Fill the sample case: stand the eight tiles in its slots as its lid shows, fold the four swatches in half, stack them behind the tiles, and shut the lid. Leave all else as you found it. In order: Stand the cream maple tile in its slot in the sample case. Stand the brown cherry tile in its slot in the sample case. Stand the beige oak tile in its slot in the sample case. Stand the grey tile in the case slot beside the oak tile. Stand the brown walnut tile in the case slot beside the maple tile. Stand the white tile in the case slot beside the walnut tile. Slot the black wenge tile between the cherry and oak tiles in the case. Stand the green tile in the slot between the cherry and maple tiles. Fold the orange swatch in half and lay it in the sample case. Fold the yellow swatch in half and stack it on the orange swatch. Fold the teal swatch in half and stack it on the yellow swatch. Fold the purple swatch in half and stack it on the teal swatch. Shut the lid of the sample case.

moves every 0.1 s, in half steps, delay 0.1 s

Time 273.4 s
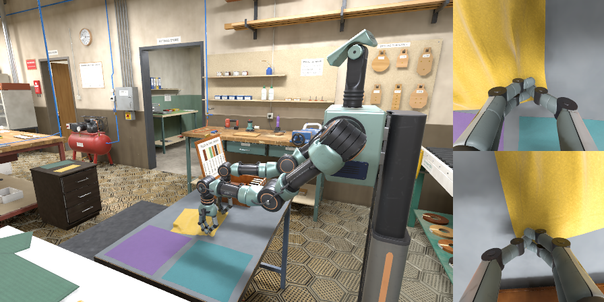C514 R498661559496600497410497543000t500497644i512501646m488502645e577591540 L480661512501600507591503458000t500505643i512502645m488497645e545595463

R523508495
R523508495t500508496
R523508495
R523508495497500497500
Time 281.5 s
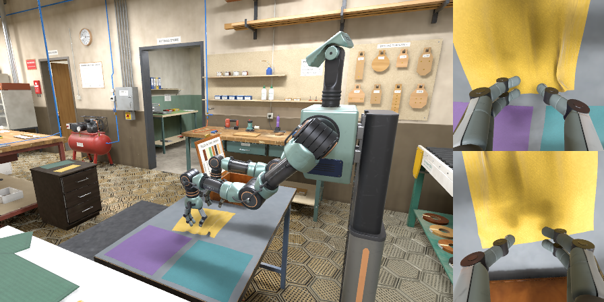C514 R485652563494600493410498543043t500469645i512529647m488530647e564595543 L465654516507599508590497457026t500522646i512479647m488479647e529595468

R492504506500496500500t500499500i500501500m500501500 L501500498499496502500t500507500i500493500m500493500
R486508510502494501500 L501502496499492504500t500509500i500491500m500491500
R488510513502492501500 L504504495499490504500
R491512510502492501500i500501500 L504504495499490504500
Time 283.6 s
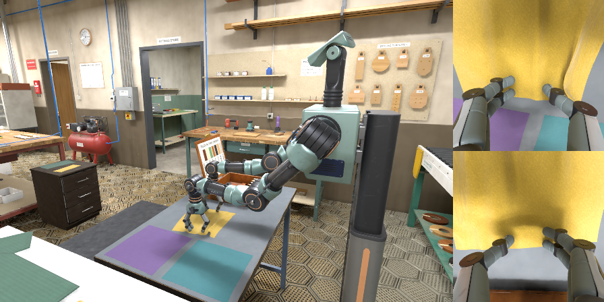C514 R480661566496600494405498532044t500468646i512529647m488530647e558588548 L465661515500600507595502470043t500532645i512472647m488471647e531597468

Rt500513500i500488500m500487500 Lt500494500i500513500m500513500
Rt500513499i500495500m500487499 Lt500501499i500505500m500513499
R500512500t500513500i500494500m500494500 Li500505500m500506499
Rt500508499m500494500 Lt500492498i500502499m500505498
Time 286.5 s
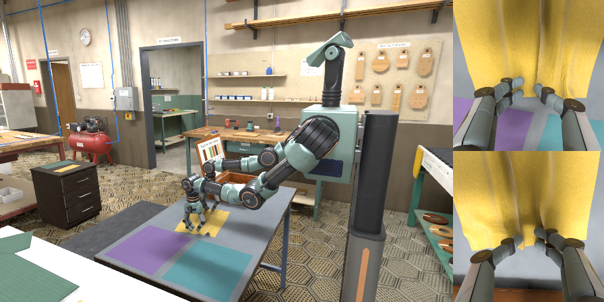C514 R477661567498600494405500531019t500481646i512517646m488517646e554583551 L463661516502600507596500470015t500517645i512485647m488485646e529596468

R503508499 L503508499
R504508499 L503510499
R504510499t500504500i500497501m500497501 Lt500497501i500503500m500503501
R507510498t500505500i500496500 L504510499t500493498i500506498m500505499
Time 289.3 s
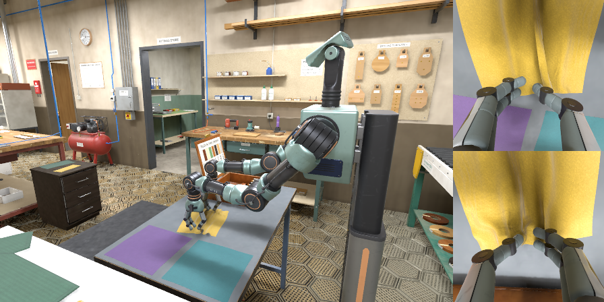C514 R480659566497600494405499531018t500482645i512517647m488517647e558588548 L464657516501600508595502468012t500514646i512488647m488482648e531597468

R497478497501506504500 L492482498499510502500t500496498i500503499m500508497
R493476496503506505500t500504500i500496500m500496500 L492488499501510503500t500497500i500502500m500505499
R487478496504506508500i500495500m500495500 L492494499501510503500t500496498i500503499m500504498
R482484496505508512500t500504500i500495500m500495500 L494496500501508503500t500500501i500500501m500501501
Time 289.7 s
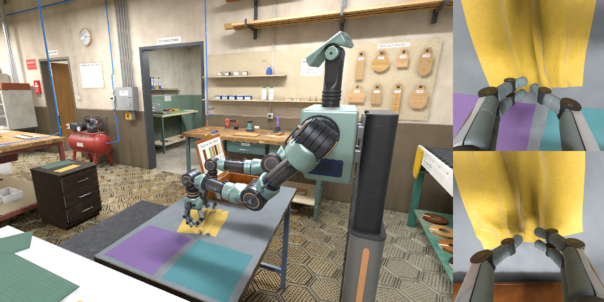C514 R478655566493600496407495536014t500484645i512515647m488515647e558589547 L462655516500600508592503461003t500510645i512491646m488490646e530596468

R478490495504510514500t500505500i500495500m500495500 L496500499500508500500t500497499i500503499m500503499
R477496495506510514500i500496500m500496500 L498500499500506500500t500502501i500499500m500499500
R478498495506508513500t500503499i500497499m500497499 Lt500501501m500499500
R482502496504504508500t500502500i500498500m500498500 Lm500499501
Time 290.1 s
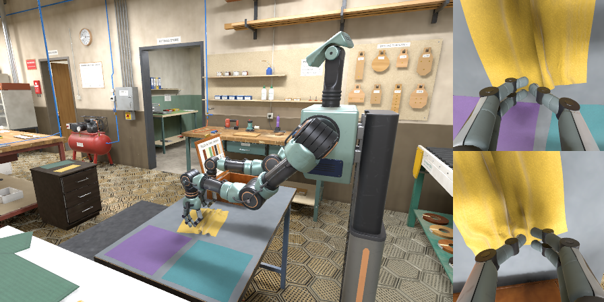C514 R472654565484599500410485541005t500488645i512510647m488510647e559590544 L461655516500600508590503457002t500510645i512491646m488491646e529596468

R490500497503502505500t500504499i500497499m500496499
Rt500508497i500494498m500493498
Rt500500501i500500501m500501500 L503498499
Ri500502501m500502501
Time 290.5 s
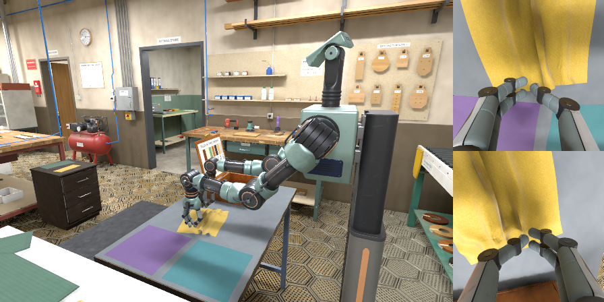C514 R471655565481598501411483542000t500494644i512507645m488506645e559590544 L461655516500600508590503457003t500511646i512490646m488490647e529596468

R503496499 B501500500
B508500500
Rt500499500m500501500 B521500500
B533500500
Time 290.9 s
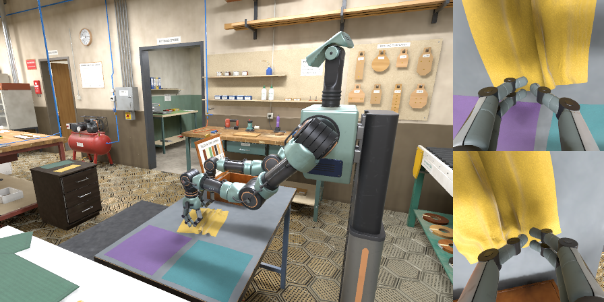C514 R469653566481598501411482542002t500490646i512510647m488509647e556590545 L459654517500600508590504457003t500511646i512490646m488490647e526596469

B536500499
B528500499
B514500500
hold
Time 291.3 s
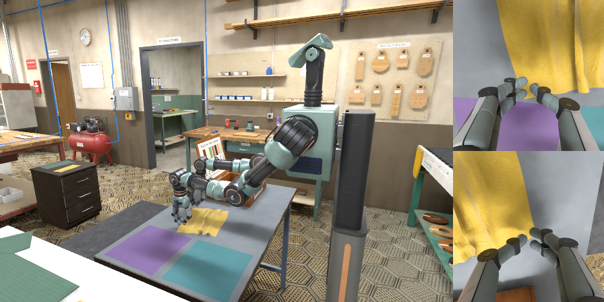C514 R456656573482598501411484542003t500490646i512510647m488509647e545590550 L446656523501600507590502457003t500511646i512490646m488490647e515596474

hold
hold
hold
hold
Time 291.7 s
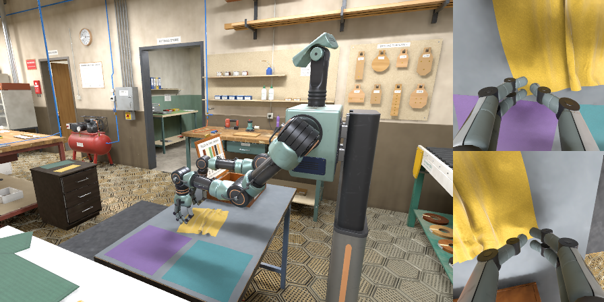C514 R459654571481598501411482542003t500489646i512510647m488509646e546590550 L449654521500600508590504457003t500511646i512490646m488490647e516596474

hold
hold
hold
hold
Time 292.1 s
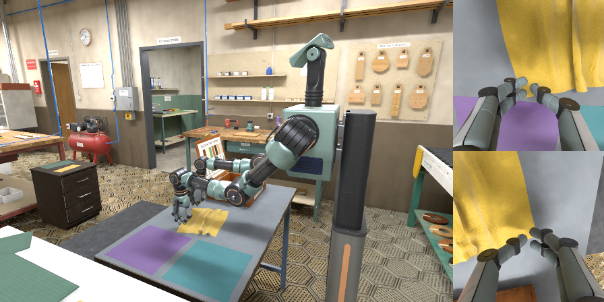C514 R458654571481598501411483542003t500489646i512510647m488509646e546590550 L448655522500600508590503457003t500511646i512490646m488490647e516596474

hold
R499510497498500499500t500505500i500495500m500495500 L499508502497500501500t500494500i500504501m500506500
R499520497497500497500 L499516502
R503524499i500495500m500495500 L502520501497500501500i500505500
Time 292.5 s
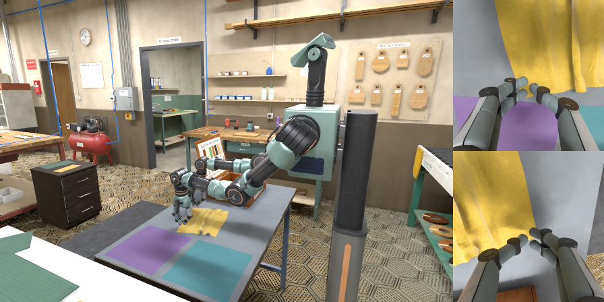C514 R458657571482598500411484542000t500493646i512507647m488507647e545589551 L448657522500600507590503457000t500507646i512492647m488494647e516595475

R504520499t500504499i500497499m500497499 L503518499t500497499i500503499m500503499
R505516497t500508496i500493497m500494497 L503516499t500496498i500504498m500504498
R503512499t500511495i500492496m500492496 L503514499t500494497i500505498m500505498
R503510499t500509496i500493497m500493497 L503512499t500493497i500505498m500506498
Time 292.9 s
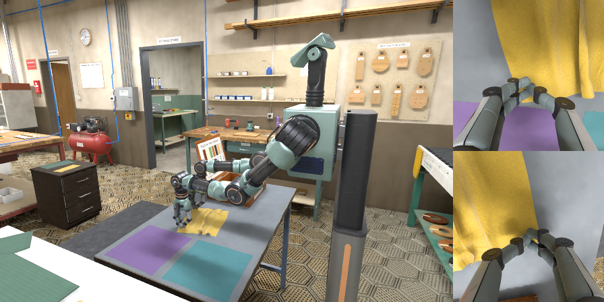C514 R458661571483599500411485542000t500496645i512504646m488504646e544588552 L448661522499600506590503457000t500505645i512495646m488496647e515595474

R503508499t500502499i500498499m500498499 L503510499t500497499i500502499m500502499
R503506499t500501500i500499500m500499500 L503508497t500495498i500503499m500504499
R503508499t500505497i500495498m500496498 L503510497500500500500t500491496i500507497m500506497
R502508501t500510495i500491496m500492496 L500510500t500488494i500509496m500509496
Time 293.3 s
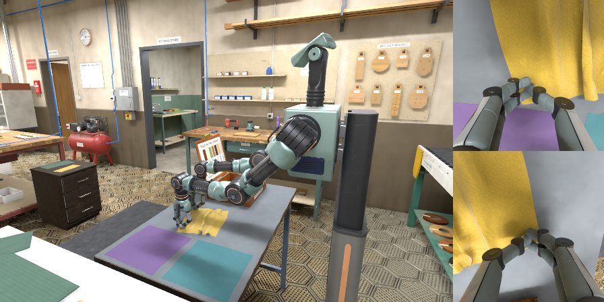C514 R458661571482598500411484542000t500497644i512504646m488504646e543587552 L448661522498600506590504457000t500503645i512496646m488498646e515595474

R499508504499500502500i500490495m500491496 L495510503501500503500i500509496
R496508505t500510495i500491496 L490510505
R498508506501500503500 L489510507501500503500
R496508507 L487510508501500503500
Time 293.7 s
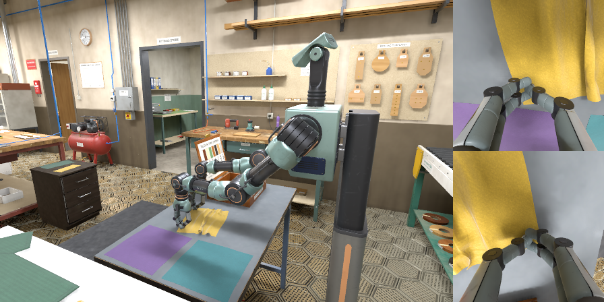C514 R457661571481598500411483542000t500497644i512503646m488502645e543586553 L447661523497600507590506457000t500502644i512497646m488500645e514594475

R495508509 L485510508503500505500
R493508510501500503500 L487510508
R495508509 L487510508501500504500
R495508509 L487510508503500505500
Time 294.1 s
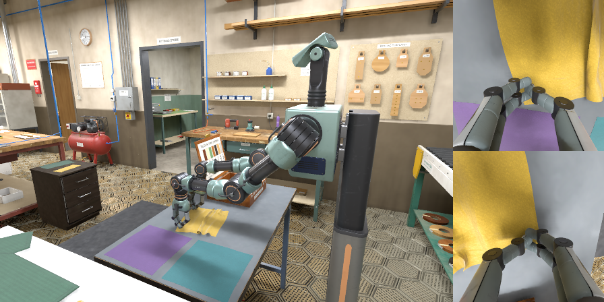C514 R456661572480598501411481542000t500497644i512503646m488502645e543586554 L445661524495600508590508458000t500502644i512497646m488500645e512592475

R495508509501500503500 L487510508
R495508509 L487510508503500503500
R495508509 L486510510
R494508511501500503500 L487510508501500504500
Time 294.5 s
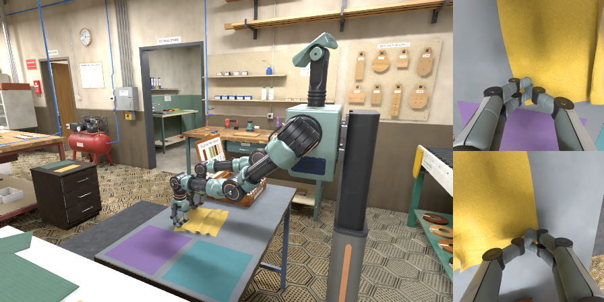C514 R455661573478598501411480542000t500498644i512503646m488502645e542585554 L443661526493599509590511458000t500502644i512497646m488500645e511591476

R495510509 L487510508501500504500
R496510507501500503500 L487510508503500505500
R495510509 L487510508
R495510509501500503500 L487510508503500503500
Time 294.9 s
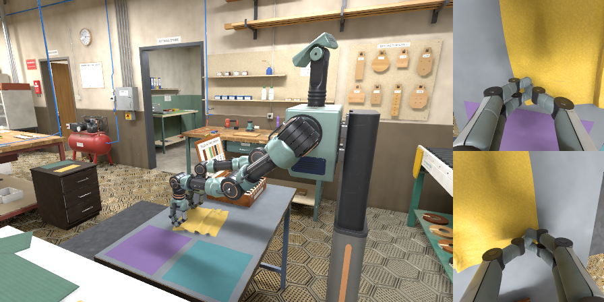C514 R454661574477597502412478542000t500498644i512503646m488502645e542584555 L440661527490599510590513458000t500502644i512497646m488500645e510590476

R494510511 L487510508503500505500
R495510509 L487510508
R495510509502500501500 L487510508501500504500
R495510509501500503500 L487510508
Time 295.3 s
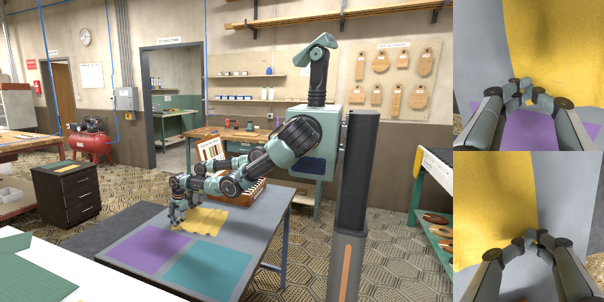C514 R453661575476597503412477542000t500498644i512503646m488502645e541582556 L438661529487599511589516458000t500502644i512497646m488500645e508588477

R495510509501500503500 L487510508503500503500
R497510510501500503500 L487510508503500505500
R497510510 L487510506503500505500
R497510510501498503500 L489512507
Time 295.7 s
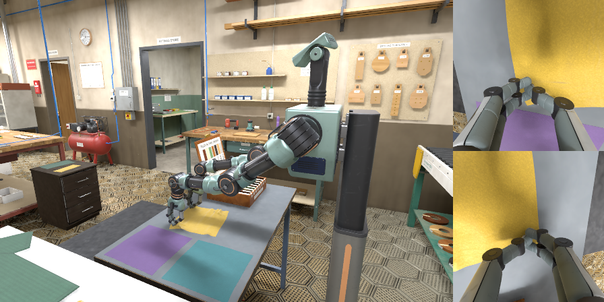C514 R452661576474597503413475542000t500498644i512503646m488502645e540582556 L436661530485598513589519458000t500502644i512497646m488501645e507586478

R494510511 L487512506501500503500
R495510509501500503500 L487512508501500504500
R495510509 L487512508503500505500
R497510510502500501500 L487512508
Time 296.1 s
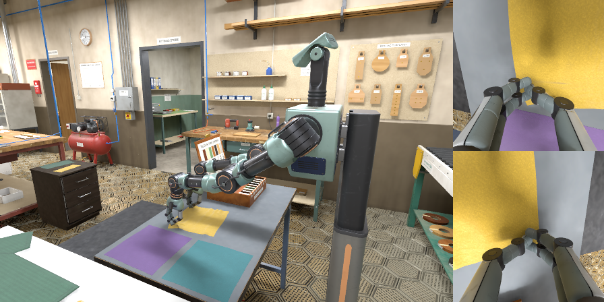C514 R451661577472596504413473541000t500498644i512503646m488502645e540581557 L434661531482597514588522459000t500502644i512497646m488501645e505584478

R494510511501500503500 L487512506503500503500
R494510511501500503500 L487512508
R497510510 L487512506501500504500
R497510510502500501500 L487512508501500504500
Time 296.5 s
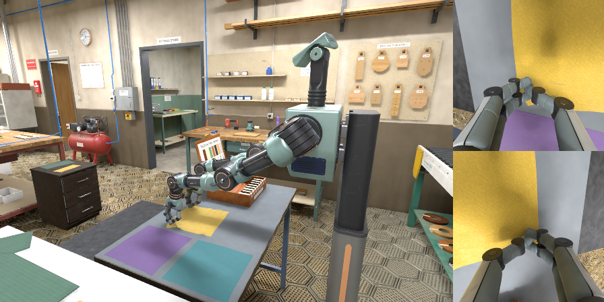C514 R450661578471596505413472541000t500498644i512503646m488502645e539579558 L432661533480597515588524459000t500502644i512497646m488501644e503580479

R497510510501500503500 L489512507
R498510508 L492510504501500503500
hold
hold
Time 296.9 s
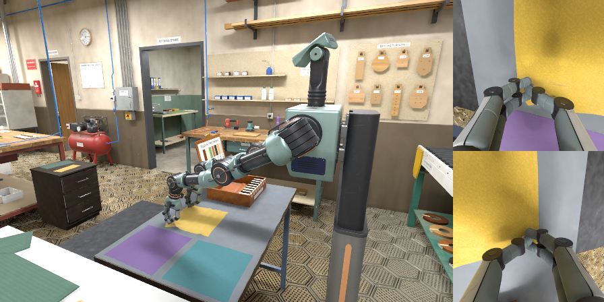C514 R449662579470595505414470541000t500498644i512503646m488502645e539579558 L430661534478596515587526459000t500501644i512497646m488501644e502578480

hold
R501504504t500515492i500487494m500489495 L500504500t500485491i500513493m500509495
R503496503t500518489i500485492m500486493 L500496500t500482489i500515492m500512493
R504488501i500485492 L501488498t500482489i500516492
R507480498 L506480495501502498500i500514493
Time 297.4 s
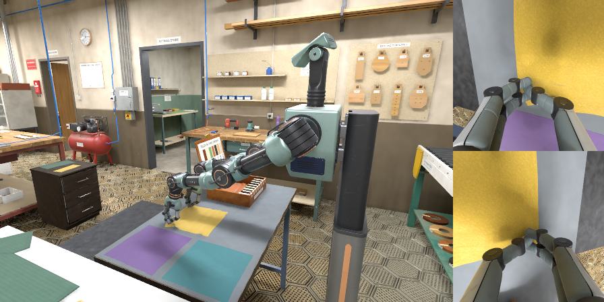C514 R449661580470595505414471541000t500499643i512502646m488501645e541582557 L429661534478596515588526459000t500500643i512497645m488502644e503581479

R513474494499500497500t500507495i500495496m500496497 L514476494t500494495i500505496m500502498
R519476492497500495500t500487501i500513500m500514501 L519476492499500496500t500514501i500487500m500484502
R520478490498500493500t500479502i500524501m500525502 L522478490496500492500t500524502i500475501m500476502
R522482490496500492500t500474503i500521502 L520480490496500492500t500528503
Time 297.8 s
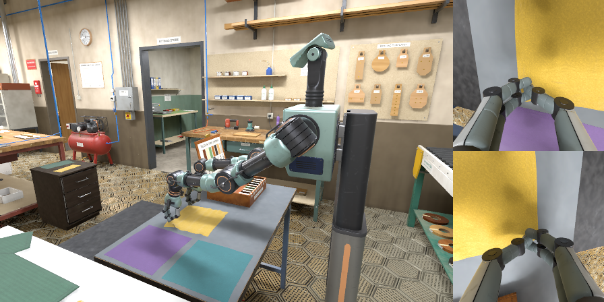C514 R451657579472596504413473541000t500494643i512507645m488507645e543586555 L432657533481597515588524459000t500504642i512493645m488497644e506585478

R526486490497498491500t500480502i500518501m500518501 L526488485496498492500t500521502i500483501m500479502
R533492488495498488500 L531494483497498491500
R536494484495496488500i500505500m500504500 L535494482497498491500
R536496486495496488500 L535494482497498491500
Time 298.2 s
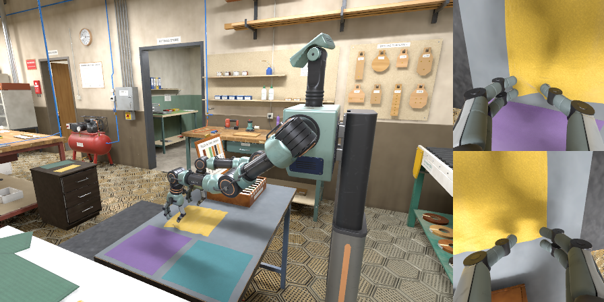C514 R456655576479598501411481541040t500471646i512528646m488528647e545589554 L437655530487598512590517459040t500530645i512472646m488473647e510590477

R536496486495498488500 L533496481495496490500
R534496486495498488500 L533496481495496490500
R534496486495498488500 L533498481497498489500
R534496486495496488500 L533496481497498489500
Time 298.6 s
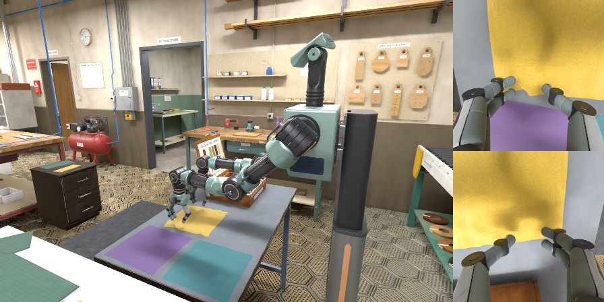C514 R463655574488599497409490539042t500470646i512529646m488529647e547591552 L444655527493599509591510461042t500530645i512471646m488471647e514593476

R536496486495496488500 L533496481497496491500
R534496486497498491500 L533496483497496491500
R522496490498500493500 L523498488
hold
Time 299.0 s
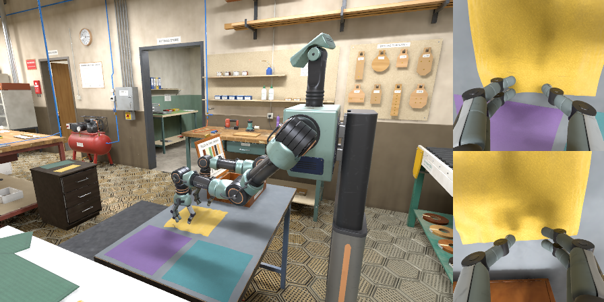C514 R470654571495600495408497538042t500470646i512529646m488529647e549594550 L450654523500600508593503462042t500530645i512471646m488471647e517596475

hold
hold
hold
hold
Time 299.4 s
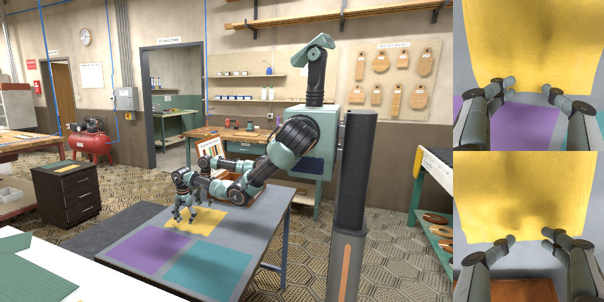C514 R470654571496600494408498538042t500470646i512529646m488529647e549593551 L450654523501600507593502462042t500530645i512471646m488471647e517596475

R504508499 L500508500
R504518499 L498518499
R504524499 L498524499
R502520501 L500520500
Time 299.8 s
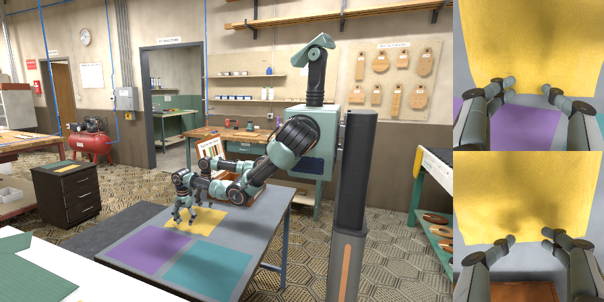C514 R470658571496600494408498538042t500470646i512529646m488529647e549593551 L450658523501600507593502462042t500530645i512471646m488471647e516595475

R503518499 L503516499
R503514499 L503514499
R503510499 L503512499
R502508501 L501508498
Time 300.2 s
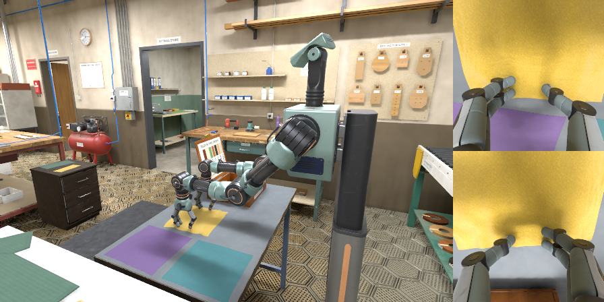C514 R470661571496600494408498538042t500470646i512529646m488529647e549593551 L450661523501600507593502463042t500531645i512471646m488471647e516595475

R503508499 L503510499
R503512499 L503512499
hold
Lt500499501
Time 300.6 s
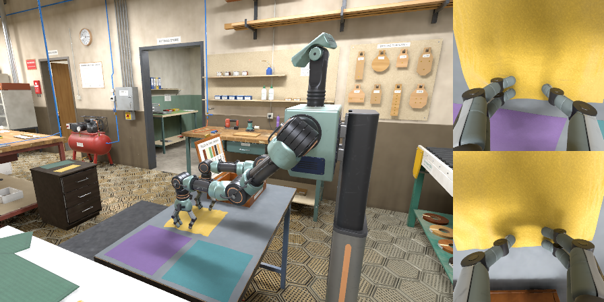C514 R471661571496600495408498538042t500470645i512529646m488529647e548592552 L450661523500600507593502463042t500530645i512471646m488471646e515594475

hold
Rt500501500
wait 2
Rt500508500i500492500m500492500 Lt500492500i500508500m500508500
Rt500511500i500488500m500488500 Lt500488500i500511500m500512500
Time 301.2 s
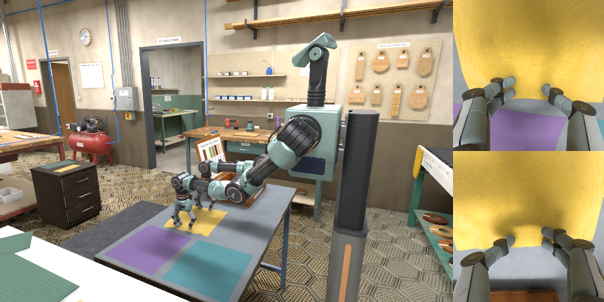C514 R470661571496600495408498538041t500470645i512528647m488529647e548592552 L450661523501600507593502463041t500530645i512473646m488471647e514594475

Rt500502500i500488500 Lt500497500i500511500
R503512499t500501500i500495500m500498500 Lt500501500i500511500m500512500
Rt500510497i500494498m500490497 Lt500489497i500505498m500505498
Rt500520493i500489495m500484495 Lt500478494i500509496m500510496
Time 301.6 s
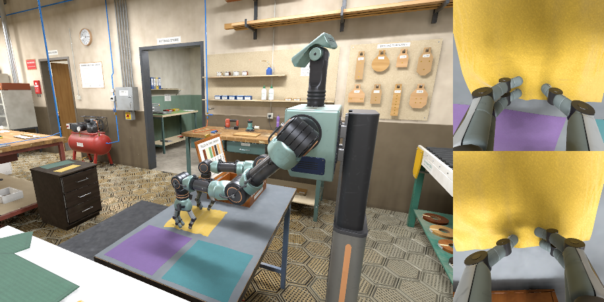C514 R470661571495600495408497538029t500475645i512517646m488526647e548592552 L450661523501600507593502462029t500530646i512485646m488483647e514594475

Rt500526490i500485493m500479493 Lt500470490i500512494m500514493
Ri500488495m500481494
Rt500510496i500491497m500486496 Lt500484494i500510497m500510497
Rt500506499i500494499m500490498 L503502497i500507499m500508499
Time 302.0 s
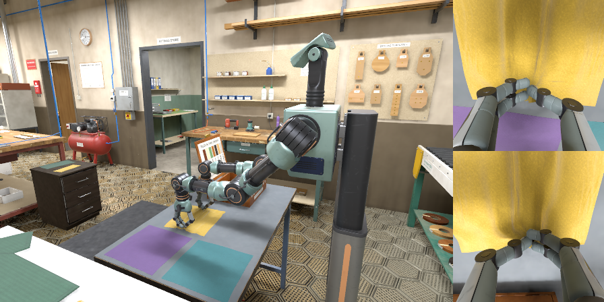C514 R469662571495600495408497538000t500497637i512504641m488510642e548593552 L449662524501600507593502463000t500503638i512495641m488495641e515595475

Ri500494499 Lt500494499i500507499m500507499
Rt500506498m500490497 Lt500494498i500508498m500508498
Rt500507497i500493498m500489497
Rt500506498i500495499 Lt500496499i500506498m500506499
Rt500505499i500496499m500491498 Lt500498500i500503499m500503500
Rt500503500i500498500m500492498 Lt500500501i500502500m500502501
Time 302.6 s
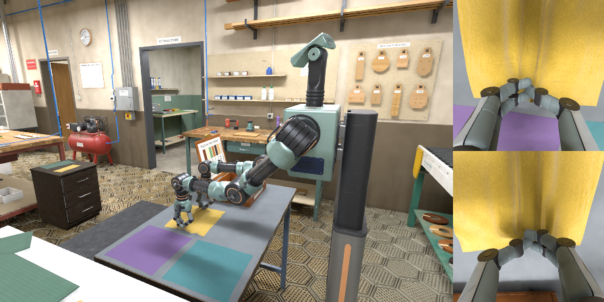C514 R470662571495600495408497538000t500498639i512501642m488509644e549593552 L449662524500600508593503463000t500503640i512497643m488497642e515595475

Rm500492498 Lt500499500
Lt500498500i500503499m500503500
Rm500492498 Li500504499
R507506498 Lt500497499m500504499
Rt500502499 L505504497
R507504498 Lt500496499
Rt500503500 L506502495i500504498
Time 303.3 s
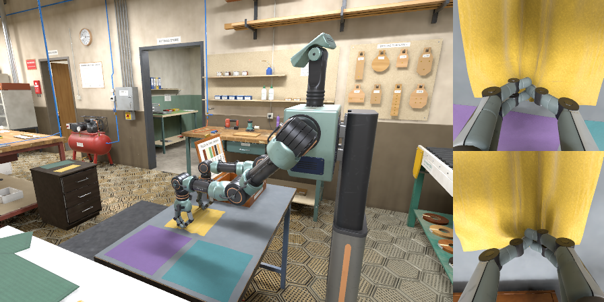C514 R470661571495600495408497538000t500498640i512502643m488509645e549593552 L449662524500600508593503462000t500504641i512497644m488497643e515595475

R507502498 L508500496
R507500498 L505498497i500505498m500504499
R505500497t500503499i500497499 L505498497m500505499
R505498497m500492497 L504496499t500496498
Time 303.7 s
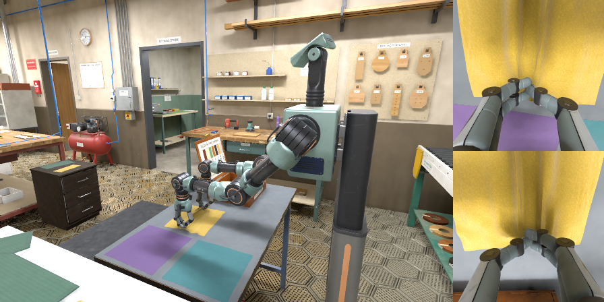C514 R470661571495600495408498538000t500498641i512502643m488509645e549593552 L449661523500600507593503462000t500503642i512497644m488497644e515595475

R505496497i500496499 L504496499
R504494499m500492497 L503494499i500506498m500505498
R503490499t500504499 L503488499t500495498
R503486499 L503484499
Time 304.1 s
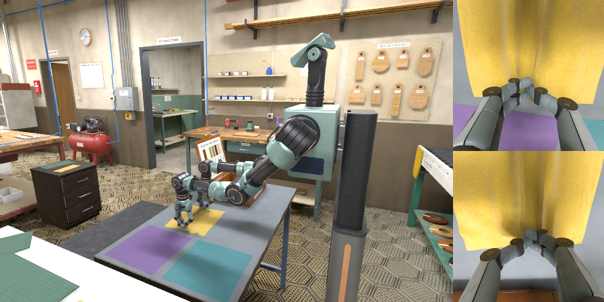C514 R470660571496600494408498538000t500498642i512502644m488508645e549593551 L450661523501600507593502463000t500504642i512498645m488498644e516595475

R503482499i500496498m500492497 L502482501m500505498
R503480499t500505498i500495498 L503480499
R503478499m500491497 L501478498
R503476499 L501478498t500494498
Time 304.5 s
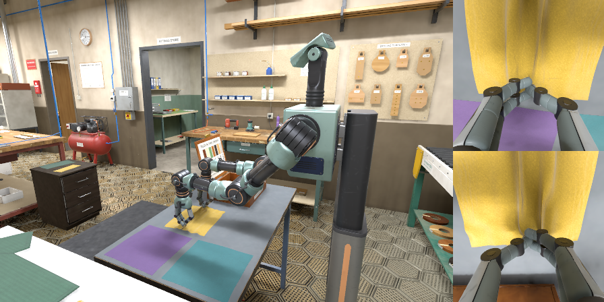C514 R470657571496600494408498538000t500498642i512502644m488508646e549594551 L450657523500600507593502463000t500504642i512498645m488498644e516595475

R503482499 L503482499m500505498
Ri500495498
R500496500 L503496499t500494497i500507497m500506497
Rm500491496 Lt500496498i500505498m500505498
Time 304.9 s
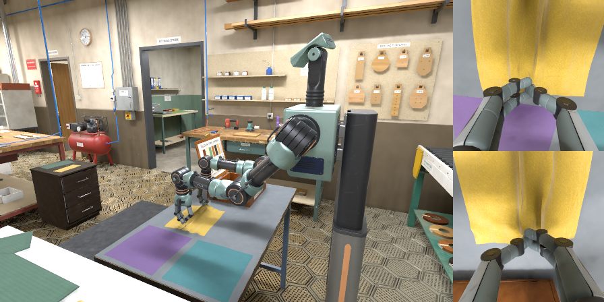C514 R470655571496600494408498538000t500498642i512501645m488508646e549594551 L450655523500600507593502462000t500503643i512497645m488498645e516595475

Rt500506497 Lt500503502i500500501m500500501
Ri500494497 Lt500504502i500499501m500499501
R504498499 Lt500503501
Lt500501500i500501499
hold
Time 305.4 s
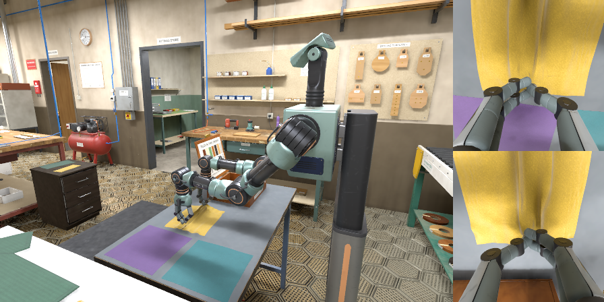C514 R470655571496600494408498538000t500498642i512501645m488508646e549594551 L450655523501600507593502463000t500506644i512497646m488497646e516595475

Lm500501500
Lt500503501i500498500m500498500
L503498499497500501500t500510502i500490501m500490501
L503498499495502503500t500516502i500483501m500483501
L504500499495502503500t500515501i500484501m500483501
L504502499496502501500
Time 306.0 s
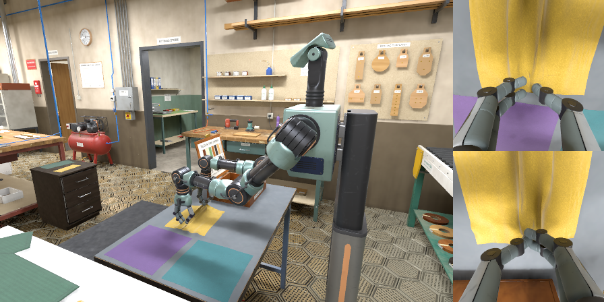C514 R470655571496600494408498538000t500498642i512501645m488508646e549594551 L450655523499600505592502462019t500519646i512483646m488484647e517595476

L504502499496502501500t500504500
L502502501m500498500
L503506499497500503500i500499500
L503510499497500503500
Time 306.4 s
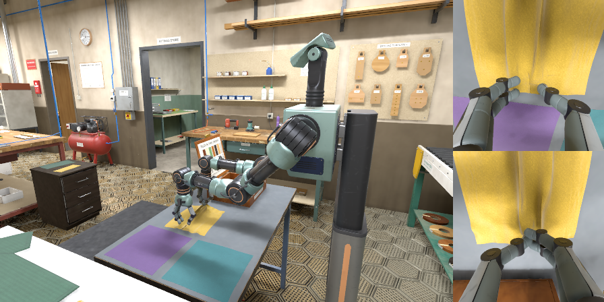C514 R470655571496600494408498538000t500498642i512501645m488508646e549594551 L450656523499600502592502461028t500523646i512479647m488478647e517595477

L503514499
L503514499
L503514497
L503514499
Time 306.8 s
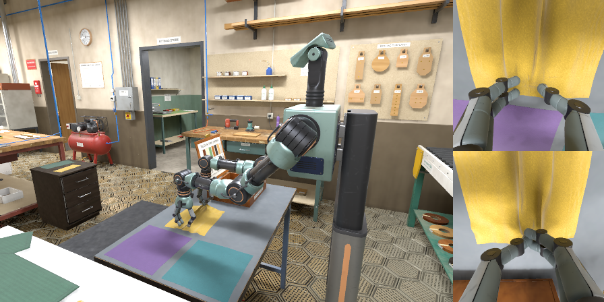C514 R470655571496600494408498538000t500498642i512501645m488508646e549594551 L450659523498600501592502461028t500523646i512478647m488478647e517595477

L501512498
L501510498
L503508499500500500500
L503510499
